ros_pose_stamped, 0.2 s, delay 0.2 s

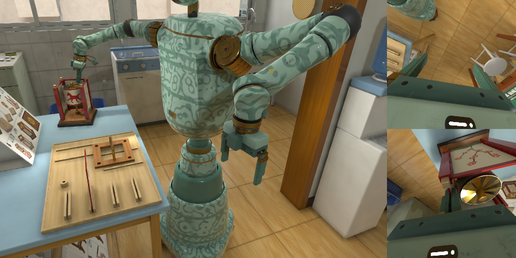R 339 -714 216, 22 -12 -97, 46 89 0, 3. L 239 484 290, 1 -1 -100, -1 100 -1, 110. Base. Camera 679 865 717, -52 -70 -48, -81 59 2
right_pose: {position: {x: 0.3388, y: -0.7140, z: 0.2164}, orientation: {x: 0.233, y: 0.964, z: -0.031, w: 0.124}}
right_gripper: {position: 0.0027}
left_pose: {position: {x: 0.2389, y: 0.4845, z: 0.2901}, orientation: {x: -0.005, y: 1.000, z: -0.006, w: 0.004}}
left_gripper: {position: 0.1100}
base: {forward: 0.0000, left: 0.0000, turn_left: 0.000}

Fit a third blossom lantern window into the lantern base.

right_pose: {position: {x: 0.3378, y: -0.7137, z: 0.2100}, orientation: {x: 0.232, y: 0.964, z: -0.031, w: 0.124}}
right_gripper: {position: 0.0000}
left_pose: {position: {x: 0.2391, y: 0.4845, z: 0.2900}, orientation: {x: -0.005, y: 1.000, z: -0.006, w: 0.004}}
base: {forward: 0.0001, left: 0.0001, turn_left: 0.000}
